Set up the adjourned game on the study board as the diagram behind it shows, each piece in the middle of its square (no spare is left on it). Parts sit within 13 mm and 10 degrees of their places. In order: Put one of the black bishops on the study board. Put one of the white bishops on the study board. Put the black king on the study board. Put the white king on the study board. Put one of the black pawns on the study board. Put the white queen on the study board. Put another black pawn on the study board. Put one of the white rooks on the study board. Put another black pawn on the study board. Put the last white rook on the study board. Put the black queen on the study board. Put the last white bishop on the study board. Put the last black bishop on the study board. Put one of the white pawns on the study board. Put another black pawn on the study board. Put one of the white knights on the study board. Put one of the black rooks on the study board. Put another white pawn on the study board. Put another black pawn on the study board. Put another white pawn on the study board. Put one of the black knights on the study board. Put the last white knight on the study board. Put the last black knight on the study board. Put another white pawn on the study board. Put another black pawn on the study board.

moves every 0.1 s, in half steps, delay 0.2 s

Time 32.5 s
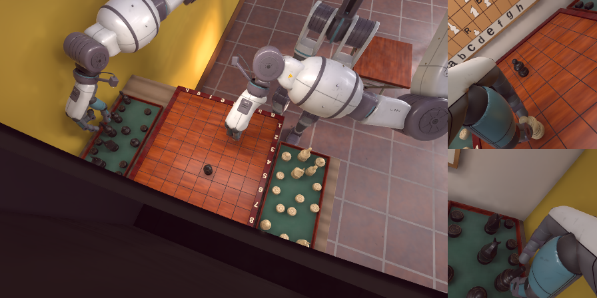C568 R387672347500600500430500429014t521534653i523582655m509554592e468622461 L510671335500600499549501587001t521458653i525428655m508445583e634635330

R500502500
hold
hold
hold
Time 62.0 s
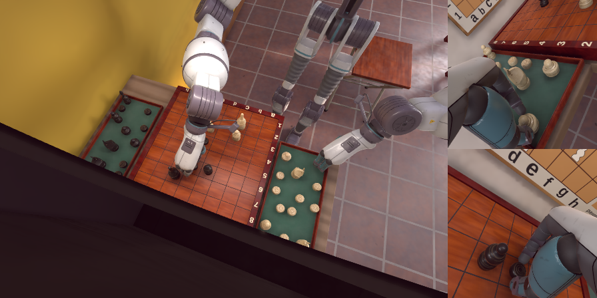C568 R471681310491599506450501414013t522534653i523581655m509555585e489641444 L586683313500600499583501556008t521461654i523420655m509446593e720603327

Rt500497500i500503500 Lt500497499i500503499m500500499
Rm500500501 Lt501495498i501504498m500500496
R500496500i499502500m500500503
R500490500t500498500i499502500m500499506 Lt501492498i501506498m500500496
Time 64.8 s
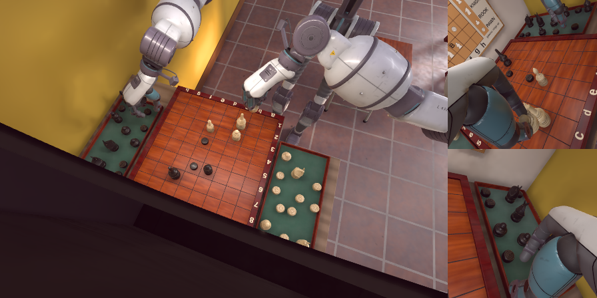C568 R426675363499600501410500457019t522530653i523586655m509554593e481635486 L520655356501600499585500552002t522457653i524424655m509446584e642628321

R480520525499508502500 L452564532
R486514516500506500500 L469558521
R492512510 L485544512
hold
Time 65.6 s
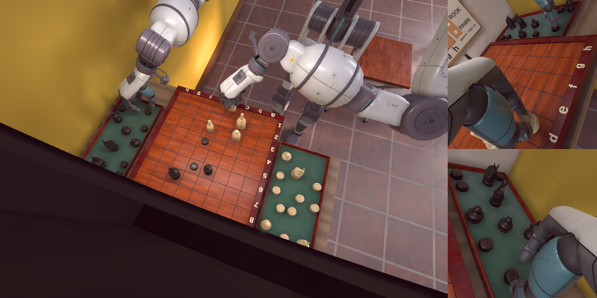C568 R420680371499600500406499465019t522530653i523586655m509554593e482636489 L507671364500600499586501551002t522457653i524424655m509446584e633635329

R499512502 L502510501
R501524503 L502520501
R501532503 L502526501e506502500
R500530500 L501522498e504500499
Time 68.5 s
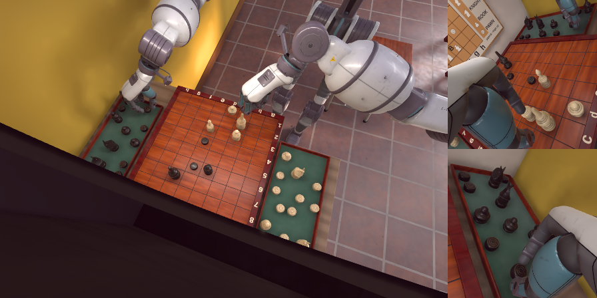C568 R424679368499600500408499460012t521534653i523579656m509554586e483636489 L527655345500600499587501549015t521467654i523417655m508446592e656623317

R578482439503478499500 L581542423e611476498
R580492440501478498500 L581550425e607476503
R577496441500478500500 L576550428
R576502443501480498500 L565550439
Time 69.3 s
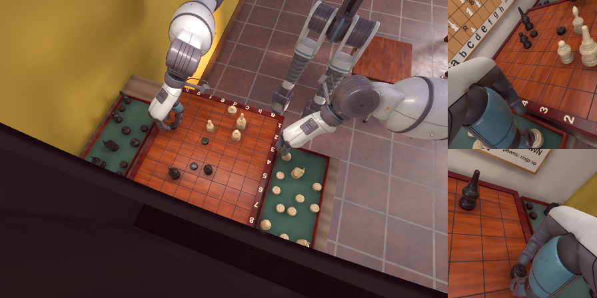C568 R454675345500600501423500436012t521534653i523579656m509554586e485640475 L555672319500600499587501550015t521467654i523417655m508446592e692615318

hold
R500500500
R500500500
hold
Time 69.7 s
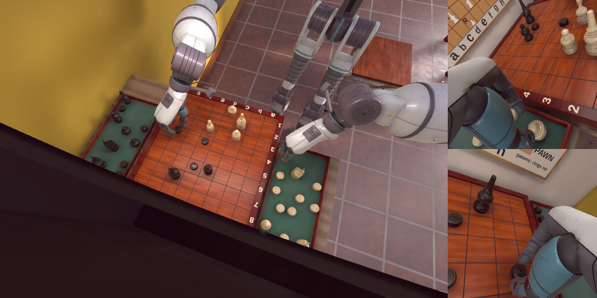C568 R455675344500600501424500435012t521534653i523579656m509554586e485641474 L556674318500600499587501550015t521467654i523417655m508446592e693615319

R500506500 L500508500
R500514500 L500522500
R500522500 L500534500
R500524500 L500536500
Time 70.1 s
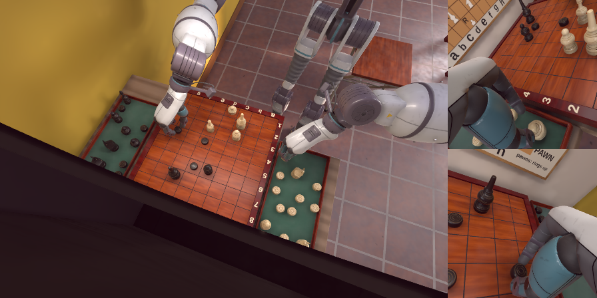C568 R455676344500600501424500435012t521534653i523579656m509554586e486641474 L556676318500600499587501550015t521467654i523417655m508446592e693616319

R499518497 L500530500
R500514500 L500522500
L500512500
R499504502 L500506500
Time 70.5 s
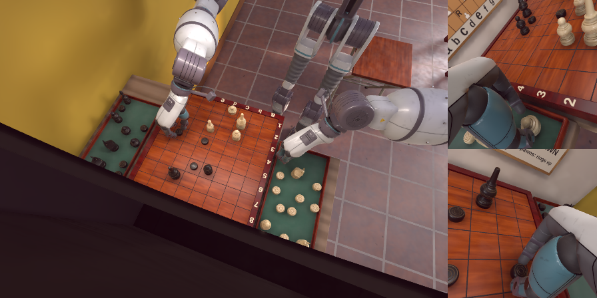C568 R455680343500600501424500435012t521534653i523579656m509554586e487642474 L556682318500600499587500550015t521467654i523417655m508446592e693618321

R498500499 Le499494497
hold
hold
R500502500500498500500t501504500m500500499 Lt500497500i500501500
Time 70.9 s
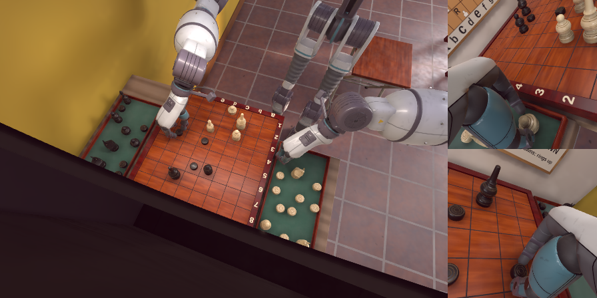C568 R455680343500600500424500435012t521534653i523579656m509554586e487642474 L556683318500600499587501550015t521467654i523417655m508446592e693618321

R500500500498496499500t500501500i500499500 L500500500500502500500t500494500i500504500
Rt500499500i500501500m500500501 L500498500
R500500500500498500500m500500501 Lt500494500i500504500
Rt500499500i500501500 Lt500495500i500505500
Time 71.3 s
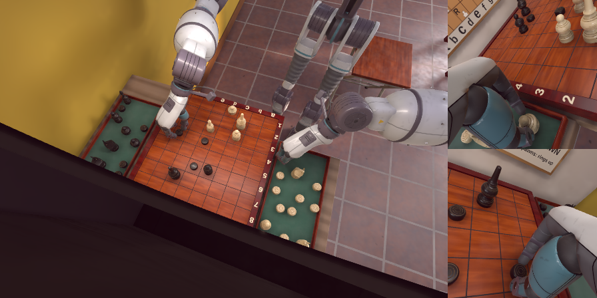C568 R455681343500600500425500434013t521533654i523580656m509554586e487642475 L556683318500600499587500549008t521461654i523420655m508446592e693618320

Ri500501500 Lt500495500
Rt500497500i499504500 Lt500495500i501505500
Rt500494499i499509499m500500502 Lt500498499i500502499
R500496500t500495499i499507499m500500503 Lt501495498i501504498m501500497
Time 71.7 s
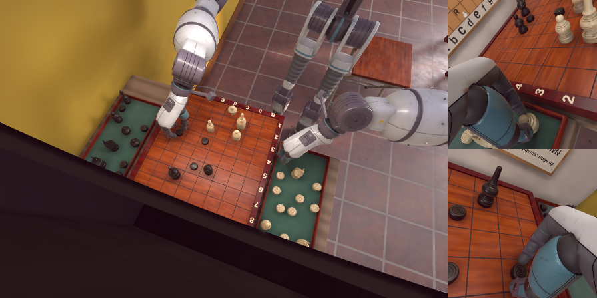C568 R455681343500600500425500434015t521532654i523581656m509554587e487642475 L556683318500600499587500549003t521458654i523423655m508446592e693617320

R500490500t501498499i500503499 Lm501500496
R500480500t500501500m500500503 Lt501494498i501505499
R500476500t500502500m500500503 L500498500t500495499m500500496
R497472503i500499500 L500488500m500500496
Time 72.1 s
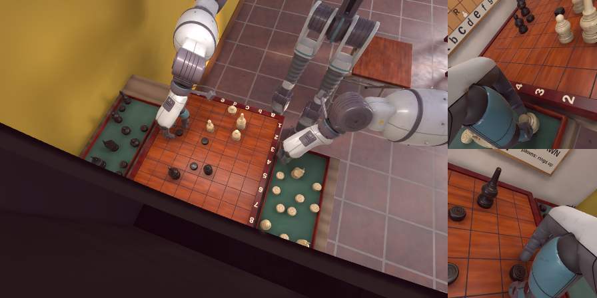C568 R455678343500600500425500434022t521528653i523587655m509554590e486642475 L556683318500600499587500549002t522457653i524424655m509446589e693618320

R491474507 L497474501
R481474512m500500501 L485458501m500500497
R472478519 L468450501500502500500t500496499i500504499
R460482528501502498500 L435448502m500500499
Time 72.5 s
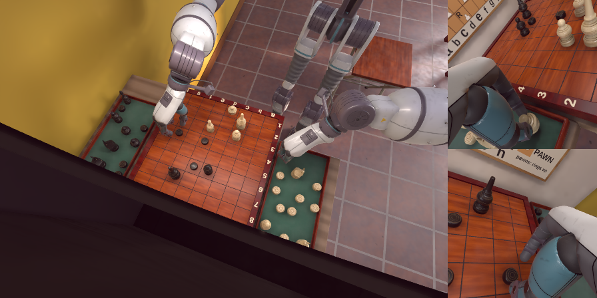C568 R454673345500600500425500434020t521529653i523586655m509554592e484640475 L555678318500600499587501549002t521457653i524424655m509446585e693616319

R449484535 L410452501501504498500m500500501e408504473
R438486541 L392460503501504498500t501496499e390506475
R427488548 L387468501500504500500e386506480
R423488553 L386478503500504500500e385508488
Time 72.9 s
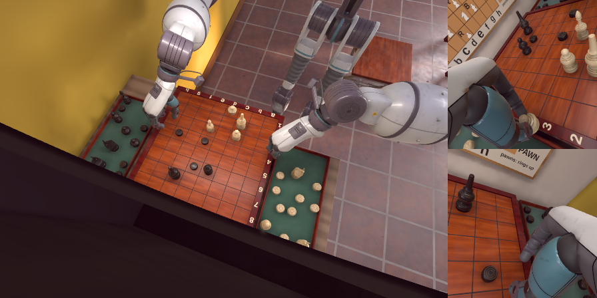C568 R444670351501600500424501434020t521529653i523586655m509554593e480636481 L539668318500600500588500547002t521457653i524424655m509446585e676617315

R420490556 L388486504500506500500e387508495
R417488557 L388490504e389504500
R415490558 L386494503497504501500e390502504
R417494559 L386500503497504501500e392502509
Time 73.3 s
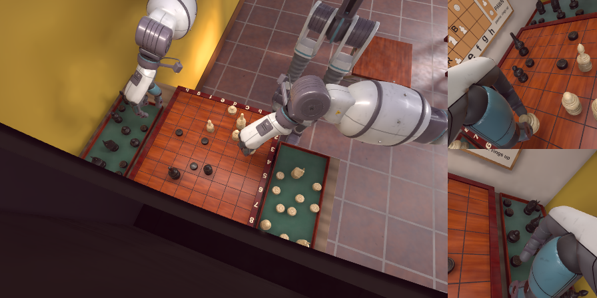C568 R426667364501600500425501434020t521529653i523586655m509554593e476629490 L513665319501600500590499544002t522457653i524424655m509446585e653618313

R417496559 L386504503499504502500i501505499e393500514
R419494553499502502500 L386506503499504502500t501495499m500500499e395496519
R426494550 L388508504499504502500e396492524
R437496545 L388508504499504502500
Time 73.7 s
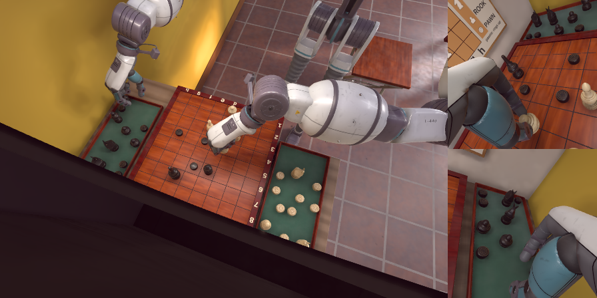C568 R409666375500600500424501435020t521529653i523586655m509554593e472622498 L490666320501600500591499541002t522457653i524424655m509446585e631618316

R444496541 L387510501499504502500m500500499
R455498530 L386512503499504502500
R464496523 L387512501497504503500
R477498515 L387512501497504503500e394474546
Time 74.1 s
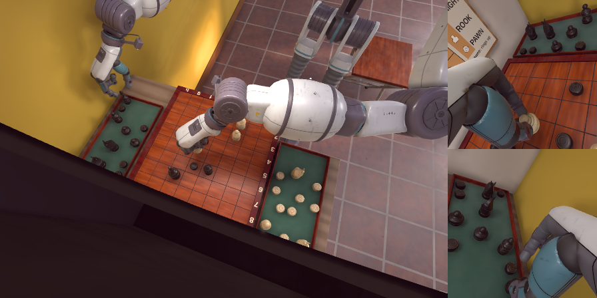C568 R399665382500600500424500435020t521529653i523586655m509554593e470617502 L467667320501600500592499539002t522457653i524424655m509446584e609615322

R486498510 L389514502497504501500e393464548
R494500504 L390512502499504502500e390442545
L399512503499504502500e395428542
L422506499e417430534
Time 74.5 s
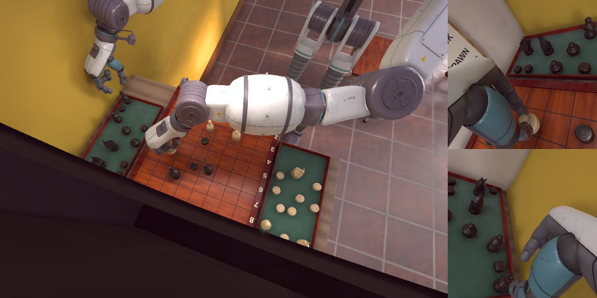C568 R396665384500600500424500435020t521529653i523586655m509554593e470616502 L448670321502600500593498536002t522457653i524424655m509446583e586607332

L449506499e445452527
L478506496499500504500e476478513
hold
Lt500496499i500504499
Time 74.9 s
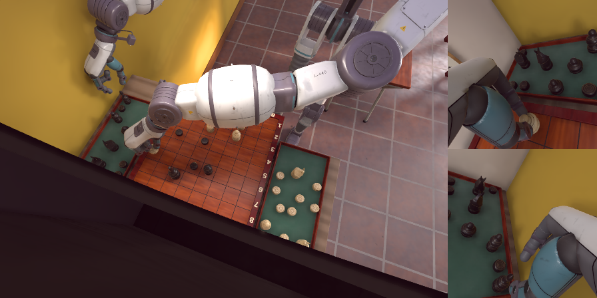C568 R396665384500600500424500435020t521529653i523586655m509554593e470616503 L436671321501600500594500535002t522457653i524424655m509446583e572596338

hold
Lm500500501
hold
R500502500i500499500
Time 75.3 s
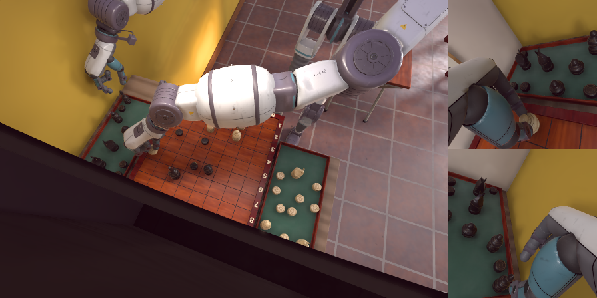C568 R396665384500600500424500435020t521529653i523586655m509554593e470616502 L436671321500600499594500535002t522457653i524424655m509446584e573596338

R500516500t500504500i500495500 L501510498
R500532500 L501520496
R499544502 L501524498
R500542500t500501500 L500520500
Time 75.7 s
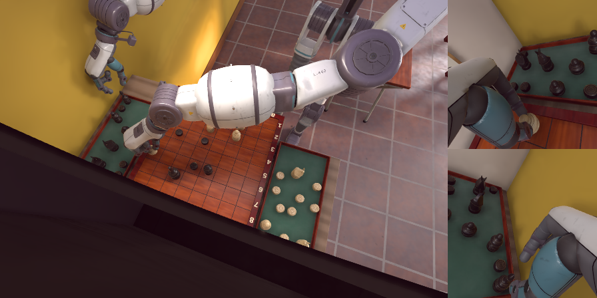C568 R396669384500600500424500435015t521533653i523582655m509554593e470617502 L436674320500600500594500535002t522457653i524424655m509446584e573597339

R500532500t501503499i501496499m500500497e504506499 L499514502
R500522500t500501500i500500501m500501500 L502510501
Rt500501500i500498500 L500504500
Rt500502500i500497499m500500498 L500502500
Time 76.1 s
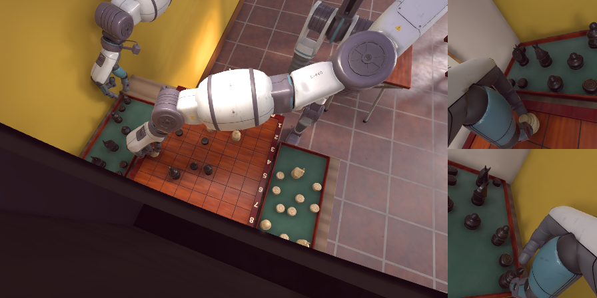C568 R396675384500600500424500435012t522535652i523580654m509554591e471619502 L436676320500600499594500535002t522457653i524424655m509446584e572599340

Rt500500501i500501500m499500501
hold
hold
R500500500500502500500t500503500i500497500m500500501 L500500500500502500500t500498500i500502500
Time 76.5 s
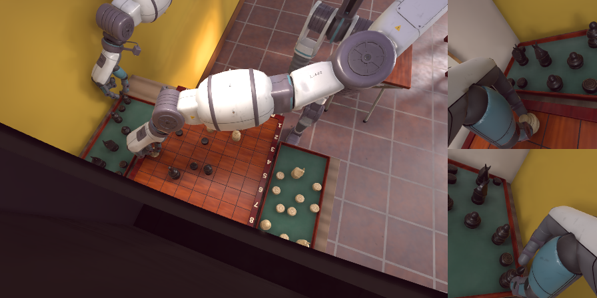C568 R396675384500600500424500435013t522535653i523581655m508554592e472619502 L436676320500600499594500535002t522457653i524424655m509446584e572599340

R500500500500504500500t500506500i501494500 L500500500500504500500t500499500i500500501
Rt500506500 Lt500501500i500499500
Rt500505500i501494500
Rt500505500i500494500 Lt500501500i500499499
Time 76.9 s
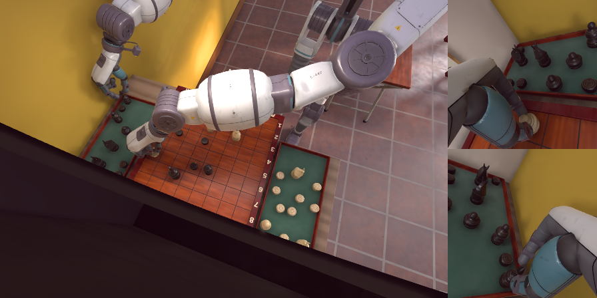C568 R396675384500600500423500436006t522539654i524576655m508554593e472620501 L436676320500600499594500533003t521458654i523423656m509446584e572599340

Rt500505500i500494500 L500498500t500501500i500498500
Rt499505500i500494500 L500490500t500506500i499494500
Rt500503499i501497499m500500499 L500480500t500509500i499493500m500500503
Rt501505498i501495498m500500496 L503468499t500507500i499496500m500502505
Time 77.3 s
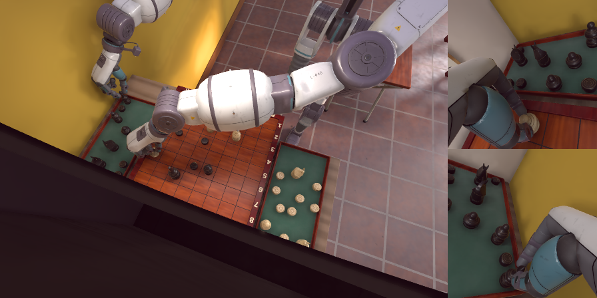C568 R396675384500600500423500436000t521542654i524572656m508554593e472620501 L436676320500600499594500533006t521460654i523421655m509446584e572599340

L506460496i500499500
Rt501508498i501492498m500500496 L517452487498502499500i500501500m500501504
R500498500m500500496 L532448478
R502490501 L553448466497504497500e556472435
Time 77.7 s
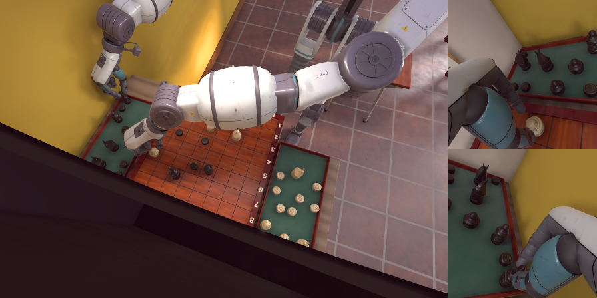C568 R396675384500600500423500436000t521543653i524571655m508554588e472620501 L438667319500600498595501533014t521466654i523417655m509447590e575596335

R503478499m500500496 L570450455497504497500m499499502e569464423
R512466490 L584454446494506498500e582464421
R527460478 L592462442496508499500e590476429
R553464460 L597472440497508497500m500499501e594484436
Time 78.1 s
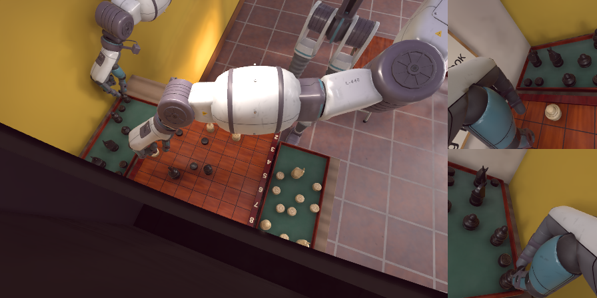C568 R398671383500600500423500436000t521543654i524571656m508555584e471619502 L452657310500600494595501530014t521467654i523417655m508447592e589590321

R574470444 L597482438497508497500e593490443
R587476432 L597492440495508496500e591492450
R591478427 L595498437495508496500e590492456
R593486427501498498500 L595506439495506496500e590496463
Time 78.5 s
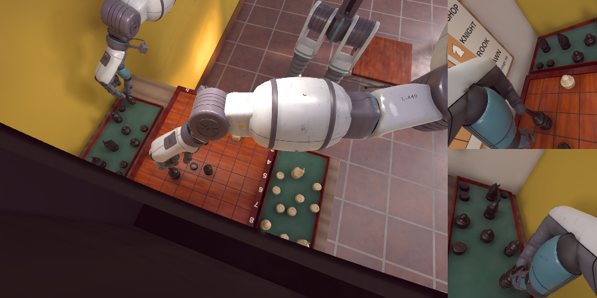C568 R412665372500600500423500436000t521543654i524571656m508554584e472621497 L472653298502600490597501524015t521467654i523417655m508446593e608588309

R593490427 L595514439494506498500e591498467
R592492429 L597516440494508498500e591498474
R593494427 L595518437494508498500e589498477
R593498427 L595524439496506499500e587500483
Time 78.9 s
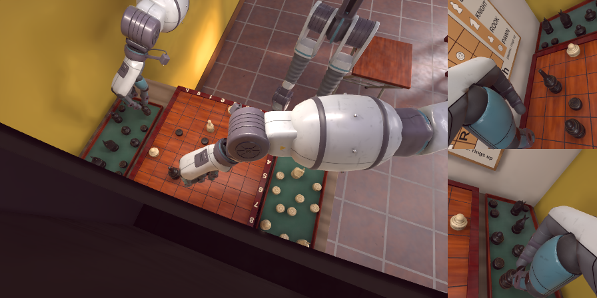C568 R431663357500600500423500436000t521543654i524571656m508554584e474628487 L491656285502599486598501519015t521467654i523417655m508446593e626587302

R594502428 L596530441494506498500e586502485
R593500427 L594526441494508498500e585498489
R593502427 L594526441494508498500e582498492
R593504427 L594528441494506498500e579498495
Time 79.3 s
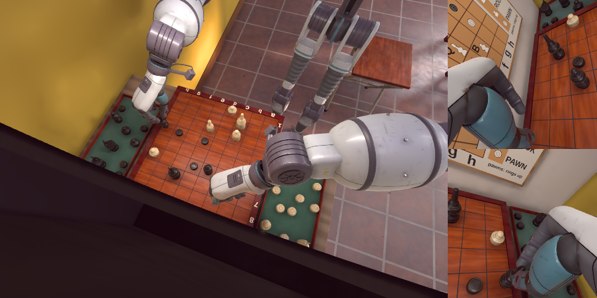C568 R447663345500600500423501436000t521543654i524571656m508554584e479635473 L508660275502598482599500515015t521467654i523417655m508446593e644587299

R593502427500498500500 L589524443494506500500e573496497
R591502431 L578522450496506499500
R583502437 L561520461498504499500
R565506451 L541518475498502499500
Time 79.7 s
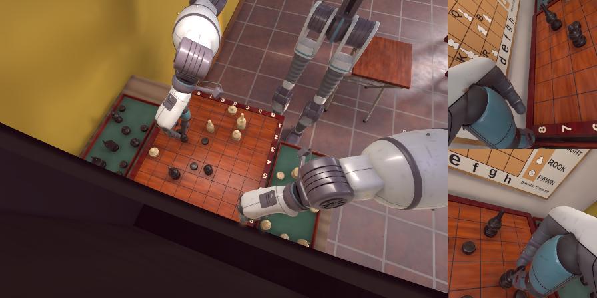C568 R468663328500600500424501435000t521543654i524571656m508554584e485640458 L527665262502598478599500510015t521467654i523417655m508446593e658587298

R540504468 L527516484498502499500
R518502485 L511508493
Rt502508498m500500499
hold
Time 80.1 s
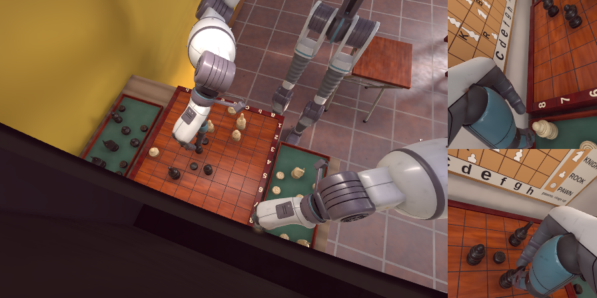C568 R475664323500600500424501435000t521543654i524571656m508554584e490643450 L532668259502597477600500509015t521467654i523417655m508446593e663587299

hold
hold
R501510498 L500514500t500499500i500501500
R501520498 L500528500
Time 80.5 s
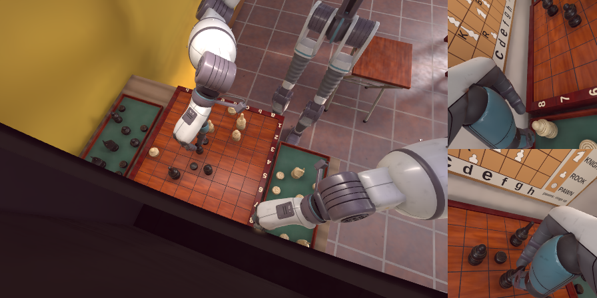C568 R475664323501600500424501435000t521543654i524571656m508555583e490643450 L532668259502597477600500509015t521467654i523417655m508446593e663587299

R501526498 L502540501
R501520498 L500534500
R500514500 L500526500
R500510500 L500518500
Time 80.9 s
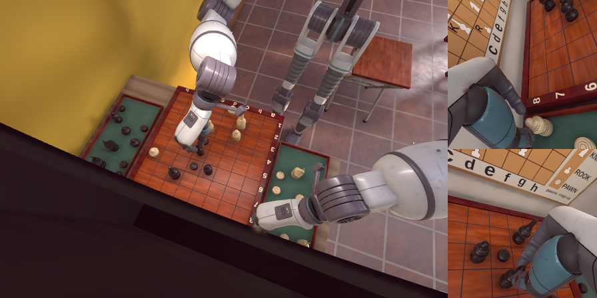C568 R476668322501600500424501435000t521543654i524571656m508555583e491644451 L532675259502597477600500509013t521466654i523418655m508446593e662591300

L500508500
R500500500
hold
hold
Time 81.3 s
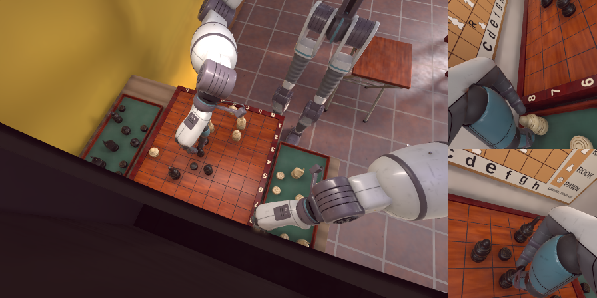C568 R476669322501600500424501435000t521543654i524571656m508555583e491645451 L532677259502597477600500509013t521466654i523418655m508446593e662592300

hold
R500500500500502500500t501504499i500496499 L500500500500498500500t500495500i500504500
Rt499500500i500499500 L500500500500496500500t500494500i501506500
R500500500500502500500t500499500i500501500 Lt500494500i501506500
Rt500499500 Lt500494500i501506500
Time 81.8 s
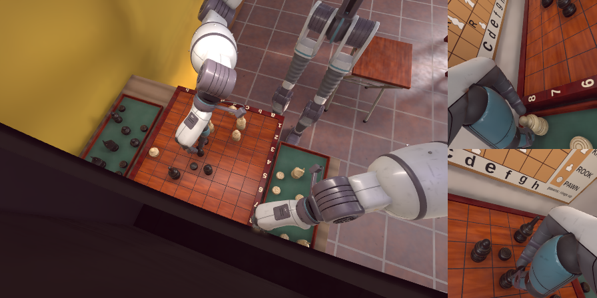C568 R476669322501600500423501436000t521542654i524572656m508555583e492645451 L532677259503597477599500511007t521461654i523422655m508446593e662592300

Rt501499500i500501500 Lt500494500i501506500
Ri500501500 Lt500494500i501506500
Rt500495499i499505499m500500501 Lt500498499i500502499
Rt500493499i499508499m500500503 Lt500495498i500505498m500500498
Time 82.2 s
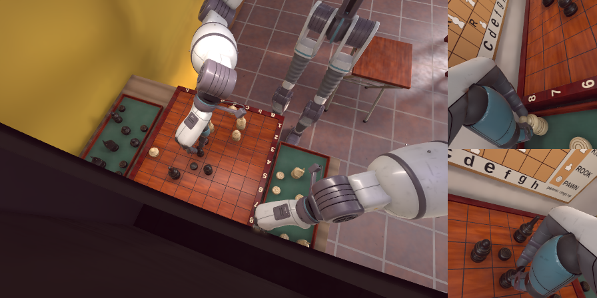C568 R476669322501600500423501436002t522541654i524573656m508555583e492645451 L532677259502597477599500511000t521457654i524427656m508446593e662592300

R500496500t500492499i499509499 Lm500501496
R500488500t500496500m500500503 L500498500t501494498i501506498
R500478500m500500503 L500488500m500500496e501488496
R500472500 L499476502i501506499m500500496e502482494
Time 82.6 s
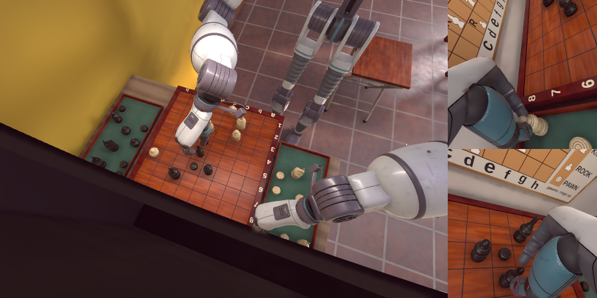C568 R476668322501600500423501436014t521534653i523581655m508554586e492645451 L532677259503597477599500511000t521456653i524427655m508446590e662592300

R495468502m500500503 L494460511
R490468505m500500503 L485452529m500500497
R481474510e481486506 L471446555
R469476514m500500503 L459444577m500499498
